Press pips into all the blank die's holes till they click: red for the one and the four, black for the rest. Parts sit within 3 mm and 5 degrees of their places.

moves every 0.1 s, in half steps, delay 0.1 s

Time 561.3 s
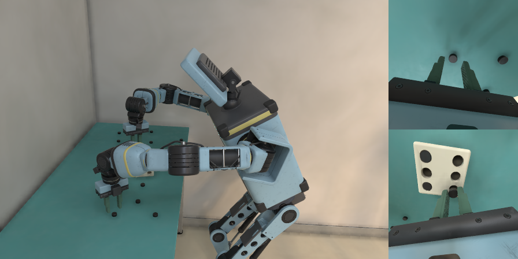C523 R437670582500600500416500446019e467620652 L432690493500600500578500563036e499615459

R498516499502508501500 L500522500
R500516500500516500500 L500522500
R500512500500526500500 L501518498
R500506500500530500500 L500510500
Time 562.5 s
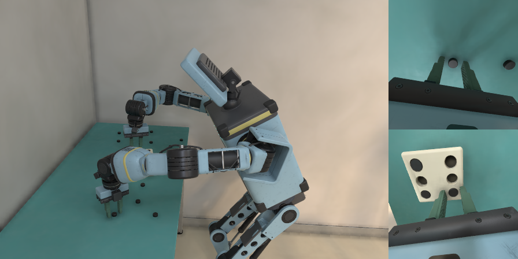C523 R437674582500600501406500465025e467622652 L432696493500600500578500563036e498618459

R500496500 L500498500
R500490500 L500496500
R500490500500500500484 L500490500
L500482500
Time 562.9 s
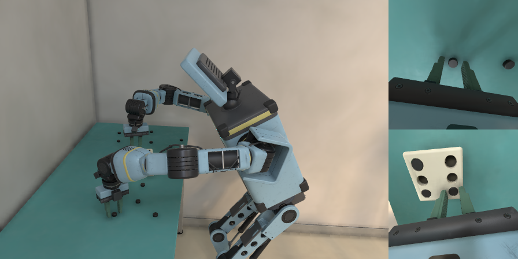C523 R437672582500600501406500465011e467621652 L432695492500600500578500563036e498618459

R500508500 L500480500
R500520500 L500480500
R500526500 L500484500
R500526500 L499490502
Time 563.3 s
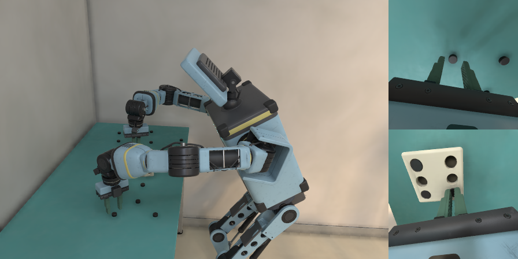C523 R437674582499600501406500465007e467622652 L432690493500600500578500563036e499616459

R500522500 L497498501
R500506500
R509494518
R527482549
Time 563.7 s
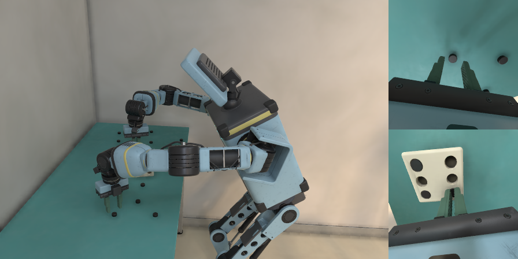C523 R438674583500600501406501465007e467622654 L432690492500600500578500563036e499616459

R544478578499500502529
R549488589e541492589
R549500591
R550508592
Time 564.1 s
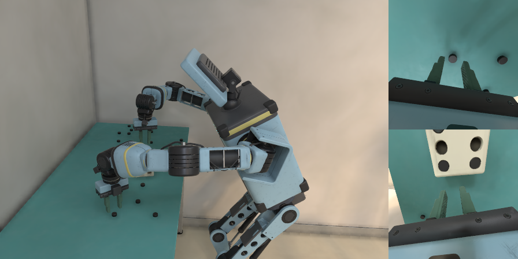C523 R448671601499600500406499465036e476621673 L432690493500600500578500563036e499616459

R550514592
R550520592
R549524589
R549530587
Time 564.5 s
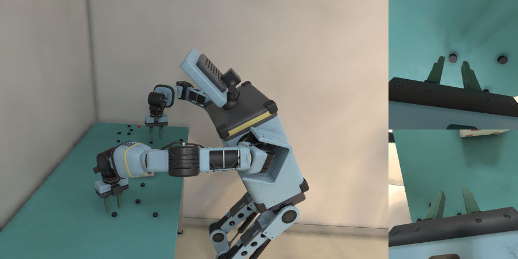C523 R459675622499600500406499465036e491626691 L432690493500600500578500563036e499616459

R548536584e586516565
R546540583
R542548577
R536554567499500497500
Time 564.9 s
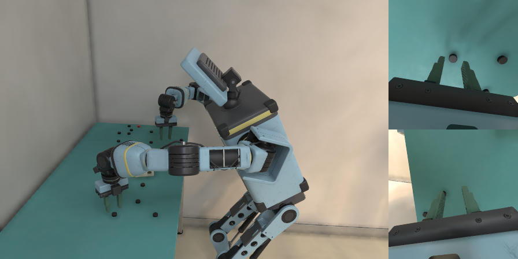C523 R469684640499600500406499465036e511630705 L432690493500600500578500563036e499615459

R527546549
R516534530
R507520512
R503508504
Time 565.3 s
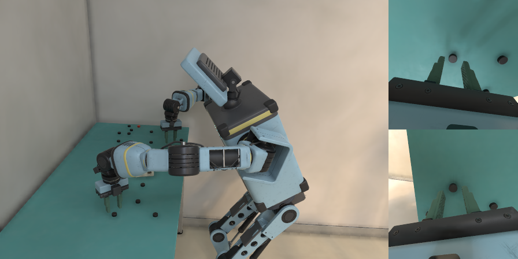C523 R474692648500600500406500465036e521632708 L432690493500600500578500563036e499615459

hold
hold
R498514499
R496528498
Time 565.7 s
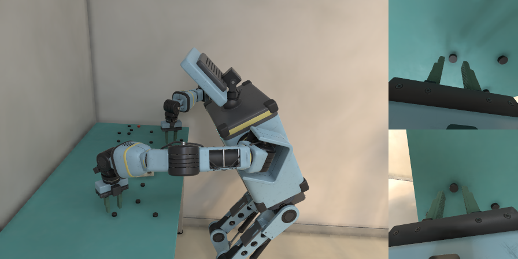C523 R474693648500600500406500465036e521632708 L432690493500600500578500563036e499615459

R498526499 L500500500
R500516500
R500508500
hold
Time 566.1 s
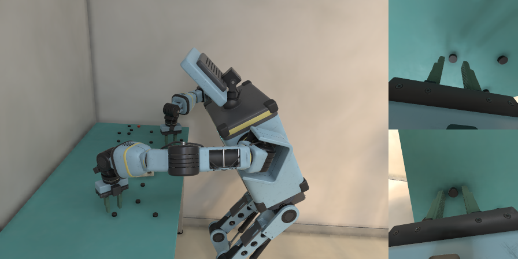C523 R474698648500600500406500465036e520633708 L432690493500600500578500563036e499615459

hold
R500500500500500500473
hold
hold
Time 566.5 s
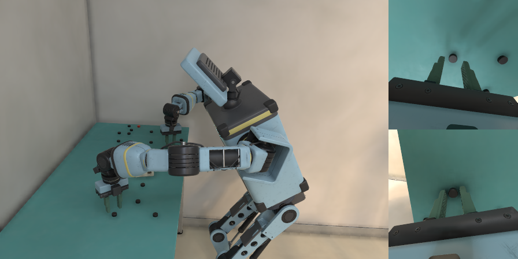C523 R473698648500600500406500465019e520633708 L432690493500600500578500563036e499615459

hold
R500498500
R500484500
R499468497
R495448475
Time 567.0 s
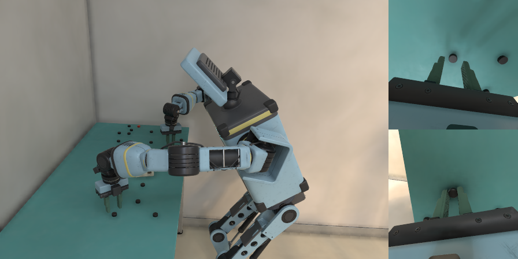C523 R473695648500600500406500465018e520632708 L432690493500600500578500563036e499615459

R486432448
R479434429
R476444421e414474457
R475452416e412468448
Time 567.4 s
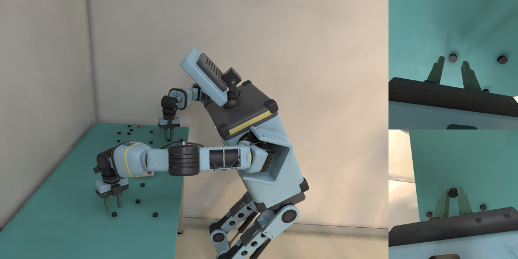C523 R470681635500600500406500465018e505629701 L432690493500600500578500563036e499615459

R475458412
R474466409
R472472408
R473478406
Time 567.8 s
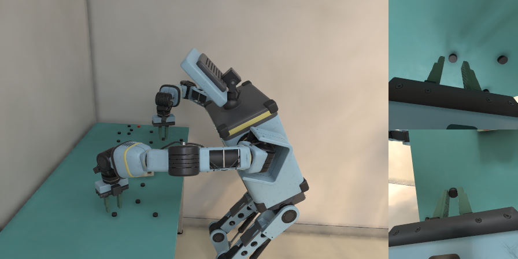C523 R464673615501600500406501465018e486623686 L432690493500600500578500563036e499615459

R471482405e434480416
R471488405e442480413
R471492405499500502500e451484411
R474500409e458492414
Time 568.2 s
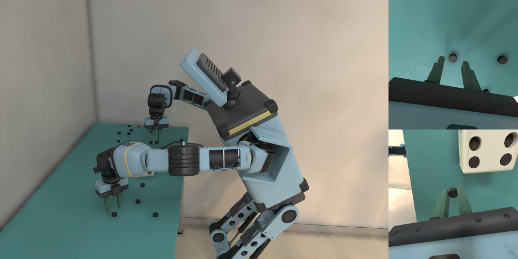C523 R457669594501600500406501465018e473619666 L432690493500600500578500563036e499615459

R477504420e468496424
R483506445
R489504468
R496504485
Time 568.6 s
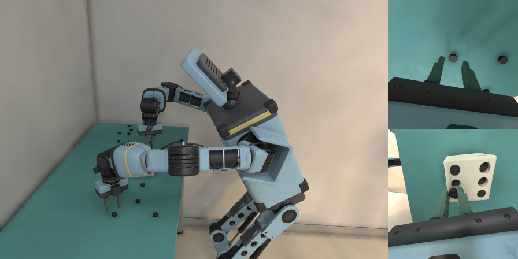C523 R453670579500600500406500465018e468619654 L432690492500600500578500563036e499615459

hold
R500500500
hold
L500502500
R500502500503500499500 L500508500
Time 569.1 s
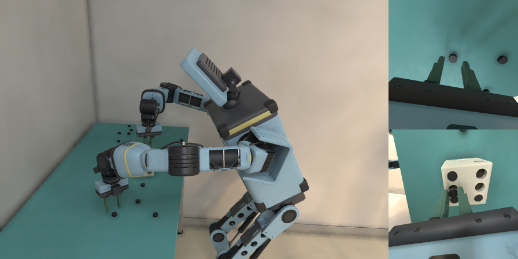C523 R453670578500600500406500465018e468619653 L432690493500600500578500563036e499615459

R500508500504502497500 L501516498
R501514498502508496500 L501522498
R500516500501516498500 L500522500
R500512500500524500500 L500516500
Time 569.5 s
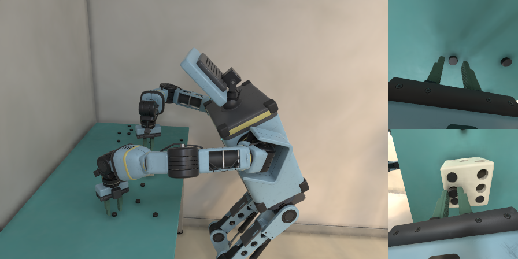C523 R453673578502600502404502471018e467620652 L432694492500600500578500563036e498618459

R500506500499530502500 L500510500
R500502500500520500500 L500506500
hold
hold
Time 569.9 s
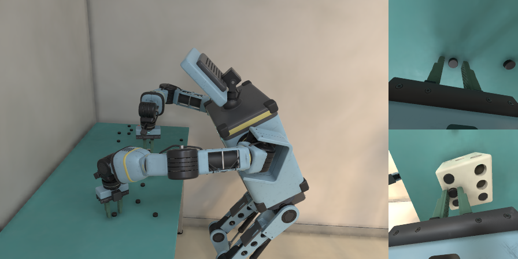C523 R453674578502600502401502485018e467620652 L432696492500600500578500563036e498618459

hold
R500500500500500500510
R500500500500500500507
hold
hold
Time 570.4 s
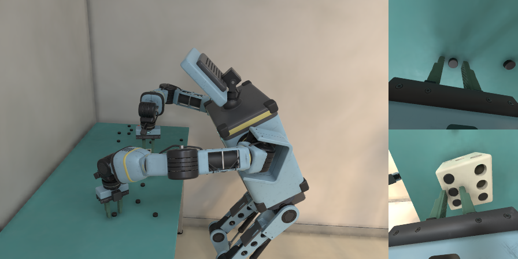C523 R453674578502600502401502485025e467620652 L432696492500600500578500563036e498618459

R500496500 L500498500
R500492500 L500494500
R500492500500500500483 L500490500
R500498500 L500484500
